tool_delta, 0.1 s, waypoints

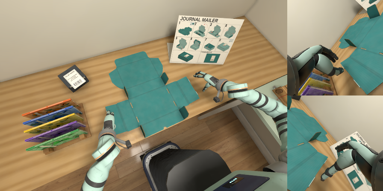R 382 635 344, -14 97 21, -50 -25 83, 81, tips 13 -11 103, 18 89 104, 3 90 105. L -98 629 116, -5 97 23, 17 24 -96, 29, tips 13 -18 104, 18 -59 105, 4 -60 105. Base. Camera 774, 8 93 37, 100 -9 0

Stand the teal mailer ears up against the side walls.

R572497500507503479500t500500500i500500500m500500500 L533515496495505533499t500499500i500500500m500501500 B500499500
